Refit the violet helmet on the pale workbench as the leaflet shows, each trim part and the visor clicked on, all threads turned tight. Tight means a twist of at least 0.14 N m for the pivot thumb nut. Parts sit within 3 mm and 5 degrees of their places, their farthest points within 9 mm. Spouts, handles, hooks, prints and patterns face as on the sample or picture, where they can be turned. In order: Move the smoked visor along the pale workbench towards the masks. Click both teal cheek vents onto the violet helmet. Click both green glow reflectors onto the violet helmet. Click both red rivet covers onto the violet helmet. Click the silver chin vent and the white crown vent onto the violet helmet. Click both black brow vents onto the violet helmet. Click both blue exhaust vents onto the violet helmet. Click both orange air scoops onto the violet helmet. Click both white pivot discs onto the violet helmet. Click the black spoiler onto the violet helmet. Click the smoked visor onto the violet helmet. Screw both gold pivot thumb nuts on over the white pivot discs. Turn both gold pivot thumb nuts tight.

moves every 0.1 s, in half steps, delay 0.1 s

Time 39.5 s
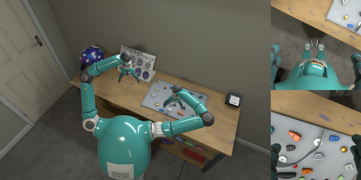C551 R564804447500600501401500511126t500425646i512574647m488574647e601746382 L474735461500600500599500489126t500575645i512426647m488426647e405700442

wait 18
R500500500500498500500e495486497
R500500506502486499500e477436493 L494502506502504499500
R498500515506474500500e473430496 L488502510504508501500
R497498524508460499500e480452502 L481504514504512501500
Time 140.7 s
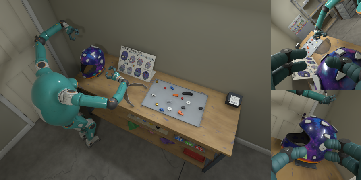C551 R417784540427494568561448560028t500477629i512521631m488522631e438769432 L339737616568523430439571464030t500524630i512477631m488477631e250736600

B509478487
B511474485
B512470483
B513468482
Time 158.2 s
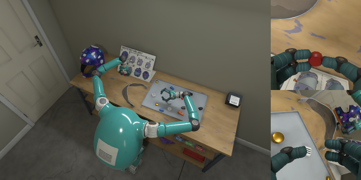C551 R545822489412538529481416551029t500476629i512522631m488522631e595798397 L454827562500600500401500517016t500518629i512484631m488485630e391781524

R564522516518480444500
R576524516519474435500
R587524517516468432500
R593520515512464433500
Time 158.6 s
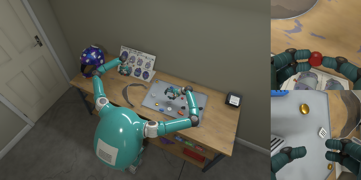C551 R558827492428565524445425536030t500476629i512523631m488523631e594793403 L454827562500600500401500517016t500518629i512484631m488485630e391781524

R595518514509460434500
R598516513502458434500
R598514513499456437500
R594514512496456442500
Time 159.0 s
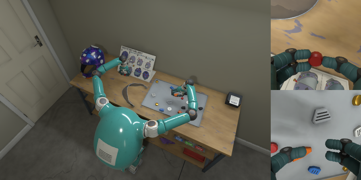C551 R580832494462592512409460510030t500476629i512523631m488523631e591788414 L454827562500600500401500517016t500518629i512484631m488485630e391781524

R585518509493462450500
R563524505492472463500
R539528503495482477500
R518520503496490489500
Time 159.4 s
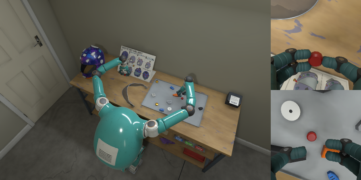C551 R600836496497600501402497482030t500476629i512523631m488523631e588785422 L454827562500600500401500517016t500518629i512484631m488485630e391781524

hold
R500500500
hold
R500502500
R500510500
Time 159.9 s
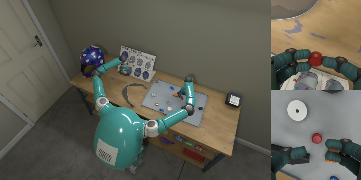C551 R601838496500600500402500480030t500476629i512523631m488523631e587786423 L454827562500600500401500517016t500518629i512484631m488485630e391781524

R498520501500498500500
R498530501
R497536499
R499536498
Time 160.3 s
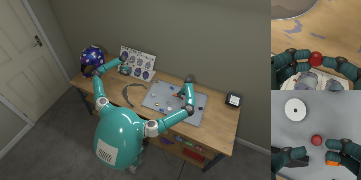C551 R601842496500600500402500479030t500476629i512523631m488523631e588787423 L454827562500600500401500517016t500518629i512484631m488485630e391781524

R500528500502500499500
R500520500
R500514500 Lt500488495
R500510500
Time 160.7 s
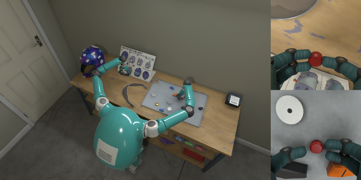C551 R601848496500600500402500479030t500476629i512523631m488523631e588790422 L454827562500600500401500517016t500518629i512484631m488485630e391781524

R500508500
hold
hold
hold
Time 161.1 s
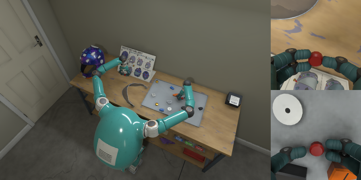C551 R601850496500600500402500479030t500476629i512523631m488523631e588791422 L454827562500600500401500517016t500518629i512484631m488485630e391781524

Rt500505501i500495500m500495500
hold
Rt500505500i500495500m500495500
Rt500503500i500495500m500495500
Rt500502500i500495500m500495500
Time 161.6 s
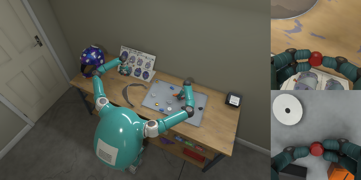C551 R601850496500600500402500479022t500480630i512519631m488519631e588791422 L454827562500600500401500517016t500518629i512484631m488485630e391781524

Rt500502500i500495500m500495500
Rt500499500i500499500m500499500
Rt500504497i500497498m500496498
Rt500510494i500493496m500492495
Rt500513492i500490494m500489494
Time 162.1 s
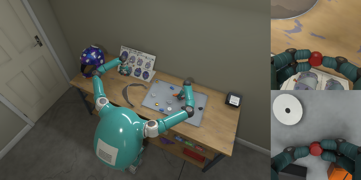C551 R601850496500600500402500479018t500481630i512515631m488516631e588791422 L454827562500600500401500517016t500518629i512484631m488485630e391781524

hold
Rt500513493i500488494m500488493
hold
hold
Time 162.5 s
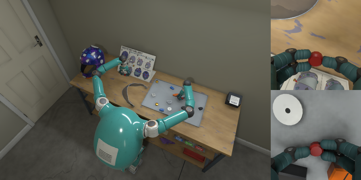C551 R601850496500600500402500479016t500482629i512515631m488515631e588791422 L454827562500600500401500517016t500518629i512484631m488485630e391781524

R500494500 L494494481
R500488500 L489486457497500499500
R500482500 L483476432496500499500
R500478500 L477468415495498497500
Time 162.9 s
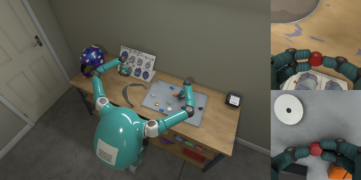C551 R601849496500600500402500479016t500482629i512515631m488515631e588790422 L453825557501600499401501517016t500518629i512484631m488485630e388781523

R500474500 L479460406493498498500
R500472500 L481454401491500497500
R500474500 L487450399491500497500
R500474500 L490446402491498497500
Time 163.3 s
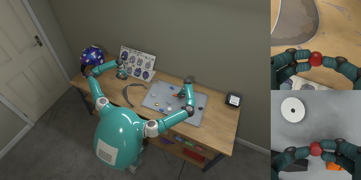C551 R601844496500600500402500479016t500482629i512515631m488515631e588788422 L449818540502600495401503516016t500518629i512484631m488485630e378776518

R500474500 L495442405488498495500e484470484
R500474500 L501438410486500496500e488458483
R500478500 L507444429486500496500e494448481
R500482500 L512452446488498495500e499440477
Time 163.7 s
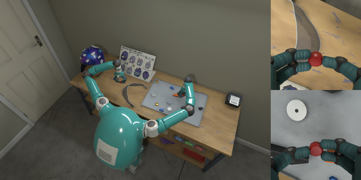C551 R601838496500600500402500479016t500482629i512515631m488515631e588786422 L448805516506599487401507514016t500518629i512484631m488485630e373769514

R500484500 L513454454488498495500e498438473
R500482500 L521444454486500494500e507436475
R500478500 L536428453483500493500e521434479
R500476500 L551416461479498492500e538440488
